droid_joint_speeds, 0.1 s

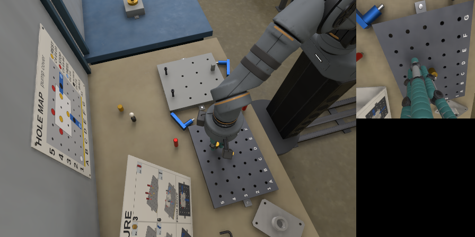R joints -50 31 50 87 -13 51 66, 561 257 918, -1 0 -100, -87 -50 1, 18. Torso joints 823. Base. Camera 731 486 1606, -9 -47 -88, -96 26 -4

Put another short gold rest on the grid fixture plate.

[-0.01, 0.02, 0.06, 0.01, 0.03, -0.08, 0.02, 1.00, 0.000, 0.000, 0.000, 0.00]
